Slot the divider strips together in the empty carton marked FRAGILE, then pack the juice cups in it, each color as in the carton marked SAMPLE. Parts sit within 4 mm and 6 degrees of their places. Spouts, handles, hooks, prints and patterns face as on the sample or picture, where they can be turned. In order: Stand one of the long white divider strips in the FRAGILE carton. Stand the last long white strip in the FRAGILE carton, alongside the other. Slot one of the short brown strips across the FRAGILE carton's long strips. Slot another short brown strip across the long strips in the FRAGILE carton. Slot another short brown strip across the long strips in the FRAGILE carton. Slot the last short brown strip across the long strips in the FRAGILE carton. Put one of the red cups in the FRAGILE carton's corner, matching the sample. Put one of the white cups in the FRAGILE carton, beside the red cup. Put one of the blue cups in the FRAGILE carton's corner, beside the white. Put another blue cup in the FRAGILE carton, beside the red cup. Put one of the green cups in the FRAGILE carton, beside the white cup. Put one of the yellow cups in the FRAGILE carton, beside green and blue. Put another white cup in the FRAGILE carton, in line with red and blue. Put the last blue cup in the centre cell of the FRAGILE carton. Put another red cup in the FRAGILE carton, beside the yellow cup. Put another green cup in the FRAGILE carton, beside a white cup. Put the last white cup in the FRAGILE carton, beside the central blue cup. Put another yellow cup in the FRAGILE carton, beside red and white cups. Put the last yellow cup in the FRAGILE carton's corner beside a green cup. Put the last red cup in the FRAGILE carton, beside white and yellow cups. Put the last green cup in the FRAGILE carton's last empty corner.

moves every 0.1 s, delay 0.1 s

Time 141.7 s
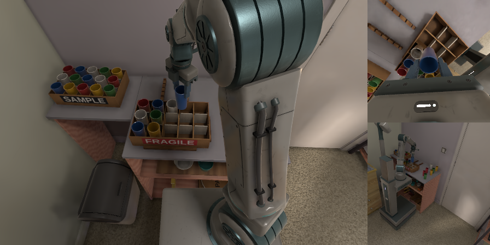C555 R493624373501600500568500427047e514525298 E500554

R476516484e489502497
R490518493e491504503
R499512499
R501504501
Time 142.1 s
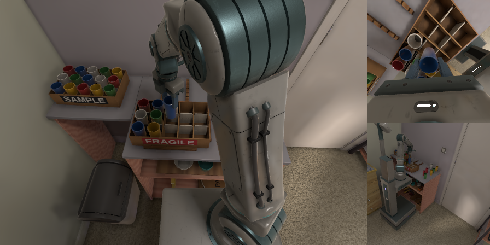C555 R484630367501600500568500427047e509525296 E500554

hold
hold
R500508500
R500517499
